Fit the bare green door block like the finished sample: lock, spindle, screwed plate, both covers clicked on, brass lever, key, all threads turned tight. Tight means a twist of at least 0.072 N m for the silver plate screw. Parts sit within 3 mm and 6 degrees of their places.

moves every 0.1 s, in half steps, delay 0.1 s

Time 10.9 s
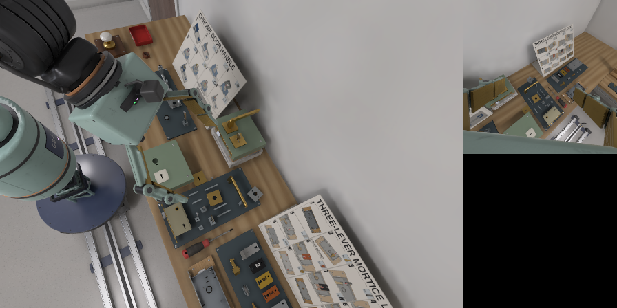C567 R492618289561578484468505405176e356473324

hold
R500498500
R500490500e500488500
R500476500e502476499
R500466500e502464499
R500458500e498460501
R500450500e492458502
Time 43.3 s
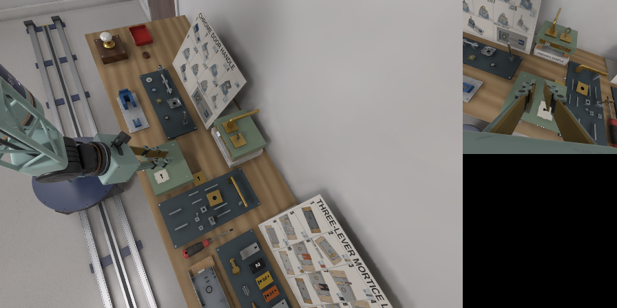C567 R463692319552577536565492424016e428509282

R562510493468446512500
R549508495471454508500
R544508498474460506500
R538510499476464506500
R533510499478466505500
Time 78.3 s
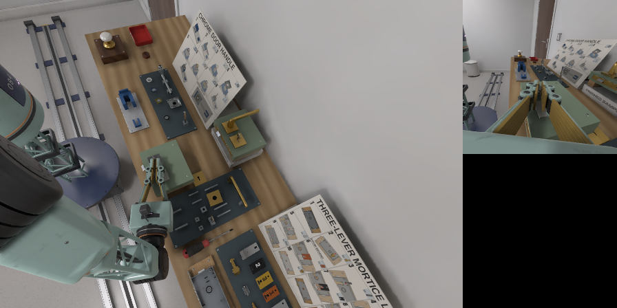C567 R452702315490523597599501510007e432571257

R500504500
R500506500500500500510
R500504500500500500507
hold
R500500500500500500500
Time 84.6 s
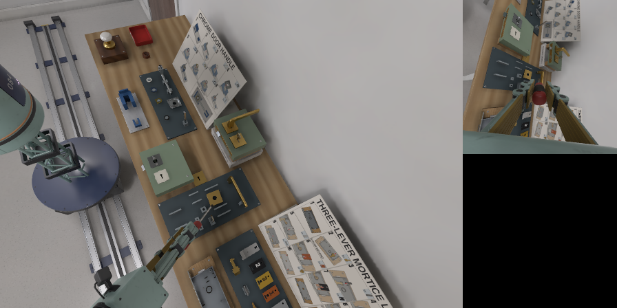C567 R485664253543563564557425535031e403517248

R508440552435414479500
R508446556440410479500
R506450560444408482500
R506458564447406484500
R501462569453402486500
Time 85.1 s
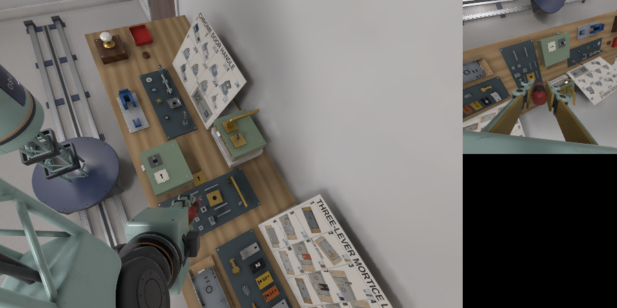C567 R486649268514589543485459590031e411489279

R498468571456400489500
R496472572459398490500
R491478574464398491500
R484484575467398497500
R480488575470396499500
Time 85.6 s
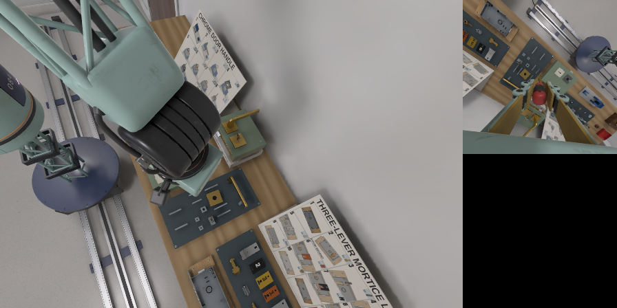C567 R485642288499599510411495545031e414472310

R475492575474394502500
R469496572478396505500
R464502570481396507500
R457506569485396510500
R452508565488396511500
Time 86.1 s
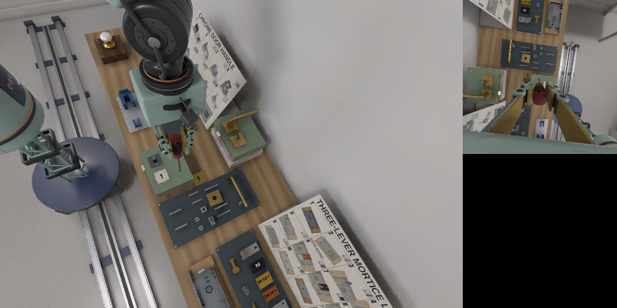C567 R476641308500599485414493449031e411461335

R448510560490396512500
R440516558491396513500
R436524555495396516500
R432530552497396517500
R428548548501400520500
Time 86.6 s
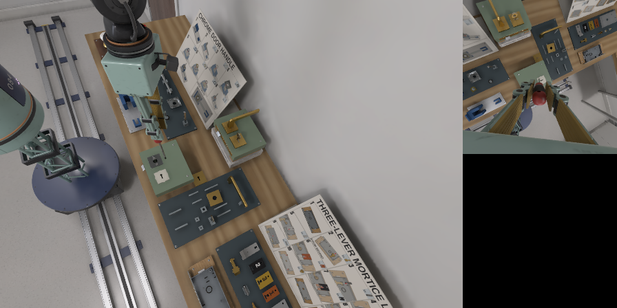C567 R461646324509597479500479402031e407455348

R431568546505410522500
R454578533505438520500
R475574517505470515500
R489548505505490509500
R497518499
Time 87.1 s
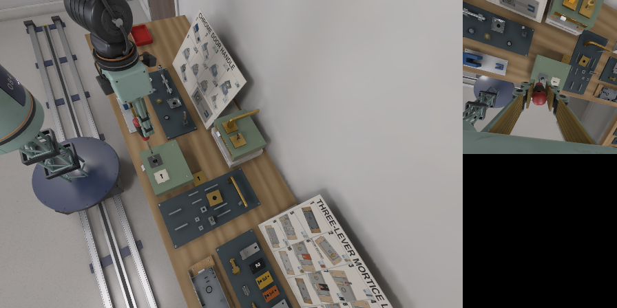C567 R448663334504599487558487420031e416463349

R496500497500500500500
hold
hold
R504508495
R509514491500502500500
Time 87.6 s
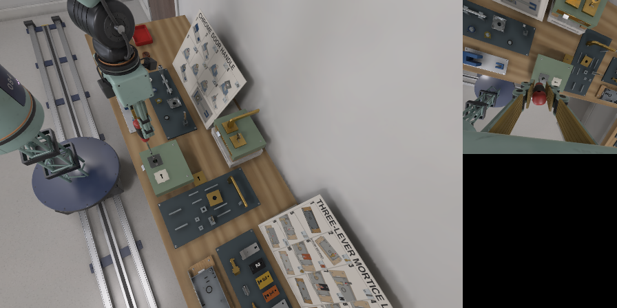C567 R448664333504599487558487420031e418465348

R508514494500506500500
R504510495502518499500
R504506494504554494500
R505506488505590488500
R502504486505606488500
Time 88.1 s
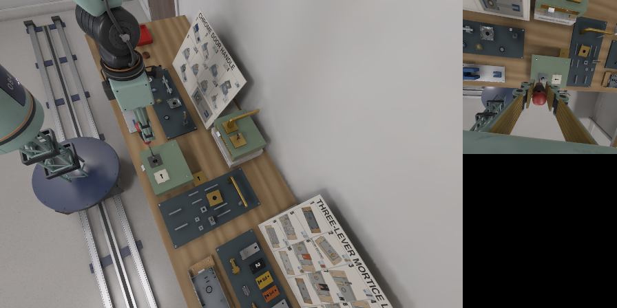C567 R450666331502599487531487406031e421467347

R501504484505612488500
R499504485505612488500
R499504485504610489500
R498504487502610490500
R496504488503610492500
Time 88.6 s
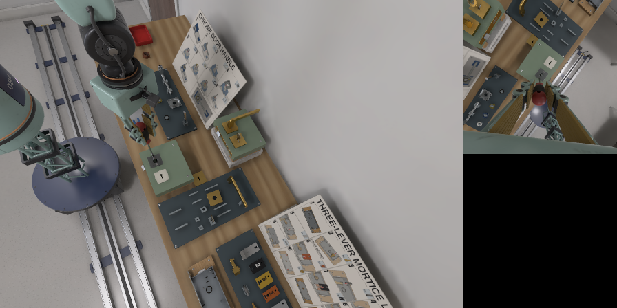C567 R449666328501600491433494426031e419467341

R495504489503612492500
R495506491502610495500
R495506494503610496500
R494506496503610496500
R492506497503610496500
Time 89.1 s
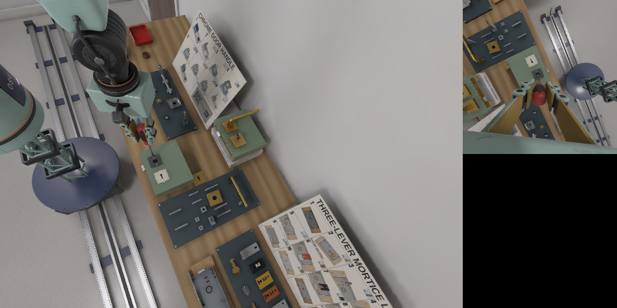C567 R447666326501600495402502522031e418467337

R493506499502610499500
R496506500503608501500
R496506502504608500500
R497506504504608498500
R498506505504608498500
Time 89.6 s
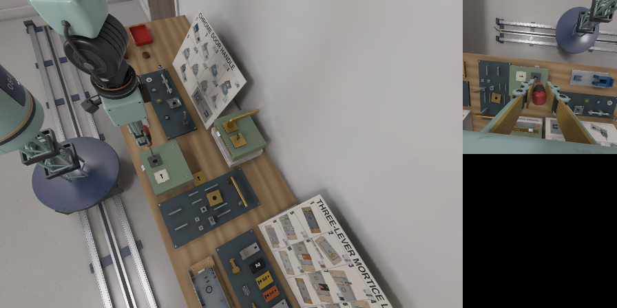C567 R446666326500600498470502595031e418467335

R500506504504608500500
R502506504506608499500
R504504503506608499500
R505504502506608499500
R506504499507608501500
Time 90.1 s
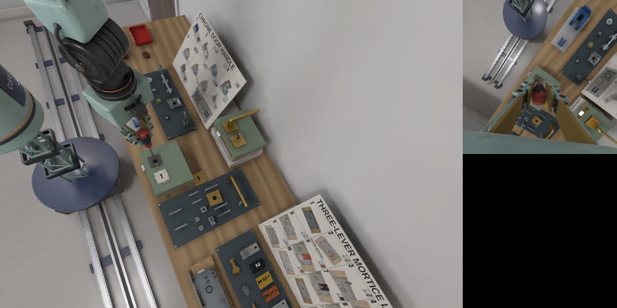C567 R446666327501600501566498575031e418467334

R506504499507610501500
R507504496507610501500
R506504495507610501500
R507504492507610501500
R504506491508610503500
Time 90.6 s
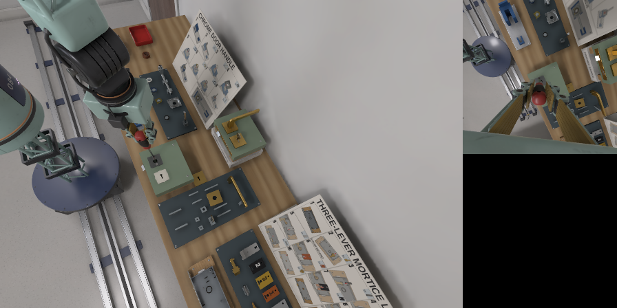C567 R448666326503600505598498480031e417467331

R505506488506610504500
R503506487506610504500
R500506487507612505500
R497506486507612505500
R495506487508610507500
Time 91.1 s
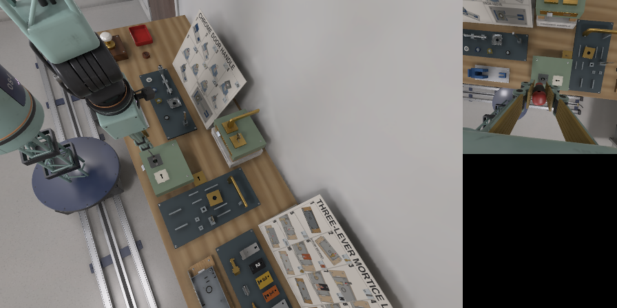C567 R448666323506599509531506405031e416467326

R494506488508610507500
R490506489509610509500
R489506492509610509500
R488506495510610511500
R488506495510602511500
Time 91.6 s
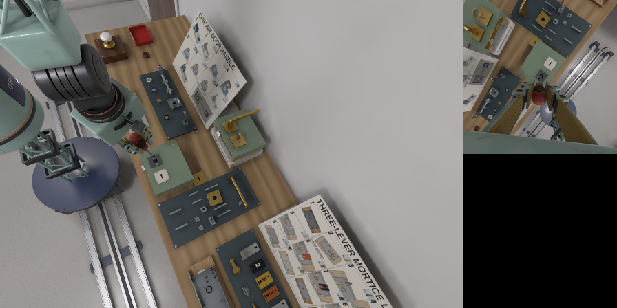C567 R446666319509599509432513428031e414467321

R492506497508562507500
hold
R499506503501502502500
hold
hold
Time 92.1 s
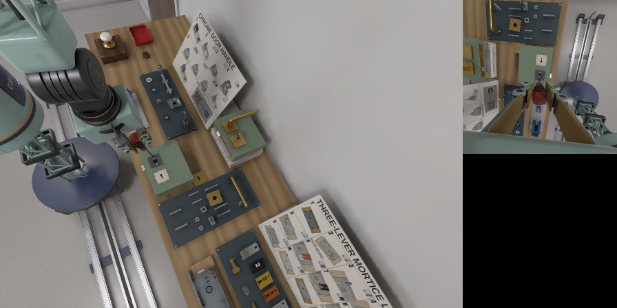C567 R445667319509599510410513459031e414468320

R499498503500494500500
R499490503499480498500
R503488505494444496500
R508492507489410492500
R512498510489396492500
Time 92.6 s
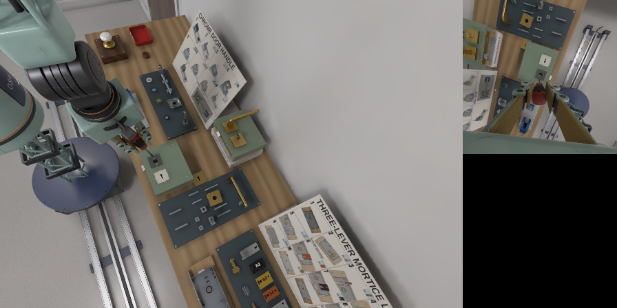C567 R446665319509599509426513434031e413466321

R510498511489388492500
R508498512489390492500
R506498512489394492500
R504498512490392494500
R502498513491392496500
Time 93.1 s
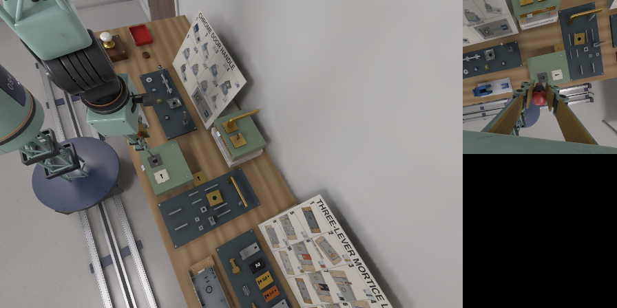C567 R448665323507599507522505403031e414466326

R502500513492392497500
R500500513492392497500
R496500511492392497500
R494500510494392496500
R493500508495392498500
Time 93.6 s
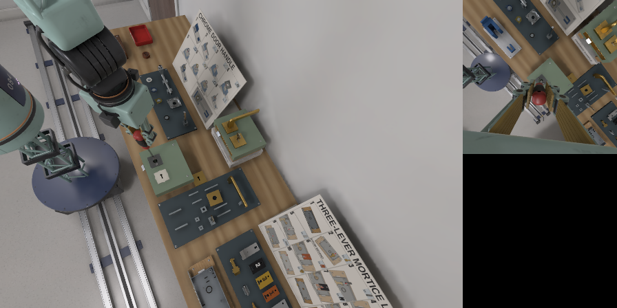C567 R448664326504600505596497470031e415466330

R495500507493390499500
R494500505493392499500
R493500504493394499500
R493500499496394500500
R495500498494394501500
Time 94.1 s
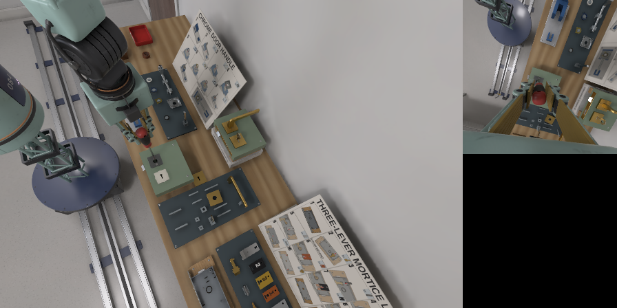C567 R446664327502600502573497568031e416466333

R496502497495394503500
R497500499495394503500
R498500496495392503500
R500498496495394503500
R503500496495394503500
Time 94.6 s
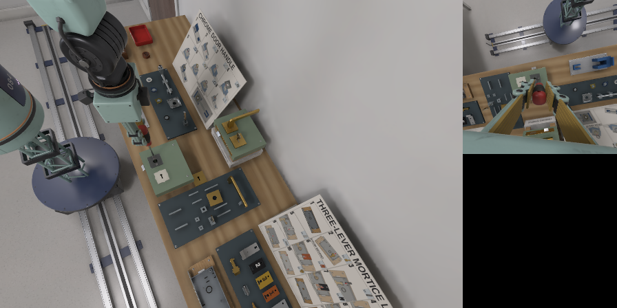C567 R445665327500600498478502598031e417466335

R504500498495394503500
R505498497496394505500
R505498497496394505500
R507498501496394505500
R508498503496392505500
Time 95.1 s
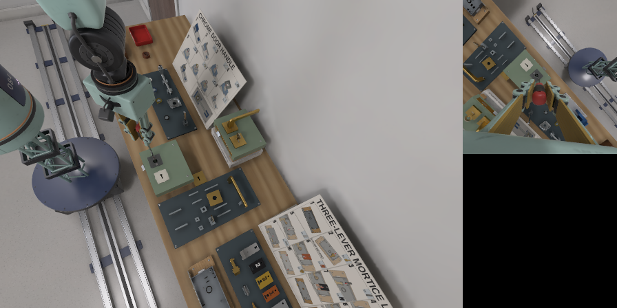C567 R446665326500600494405502531031e417466337

R509498504495392507500
R509500504495392507500
R508500507495394507500
R507498510495392507500
R506498512494390510500
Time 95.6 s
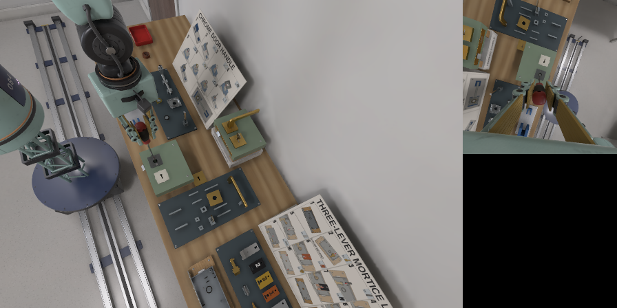C567 R449665327502600490426495433031e418466341

R504500512494392510500
R502502513494394510500
R502502513495392512500
R500500513495392512500
R497502513496398513500
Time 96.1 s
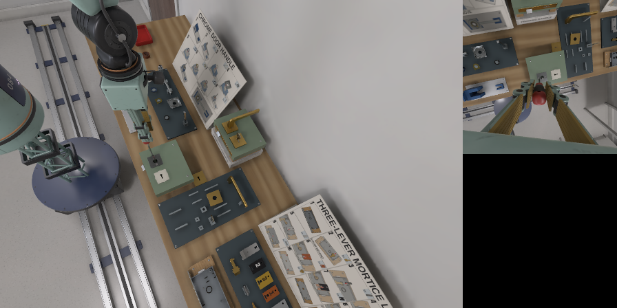C567 R450665331504599487522487403031e419466345

R497500508497438508500
hold
R498500501500498500500
hold
R500500500
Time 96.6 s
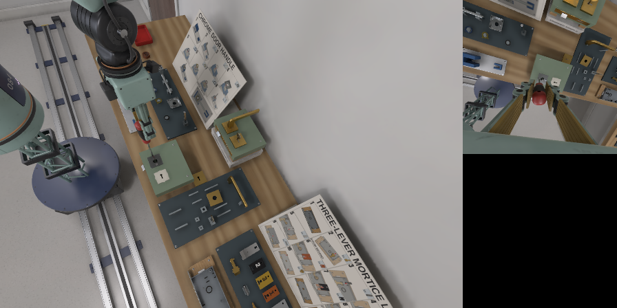C567 R449665332504599487557487419031e419466347

R499500498500500500500
hold
R500500500
hold
R501504502
R502506504
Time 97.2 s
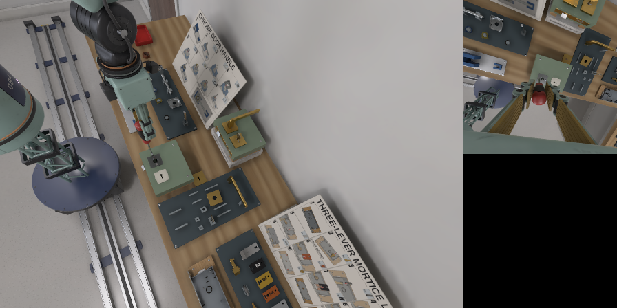C567 R449665332504599487557487419031e419466347

R503508501500504500500
R502508499500516500500
R504504494502554495500
R504504487506592490500
R503504483507606487500
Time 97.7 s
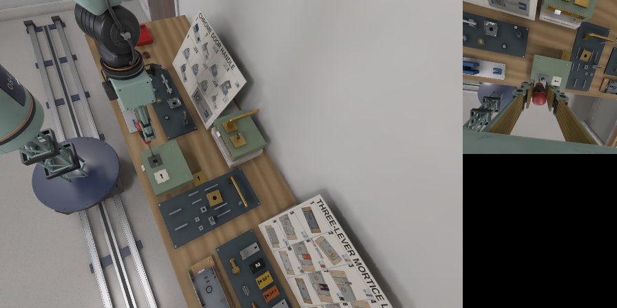C567 R450666332503599487540487409031e421467347

R503504483505610488500
R499502485504610489500
R499502485504610489500
R497502486504610489500
R495504487503610492500
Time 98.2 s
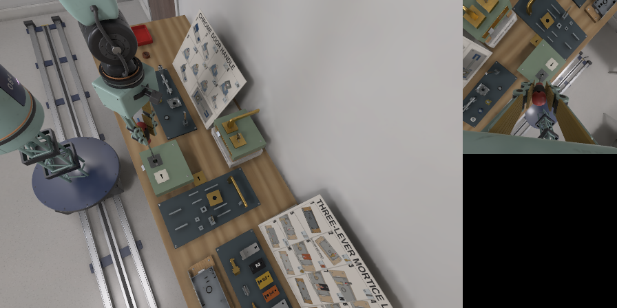C567 R449666328502600491441494420031e420467341

R495504489502610495500
R493504490502610495500
R492504493503610496500
R491504496503608496500
R490504498503608496500
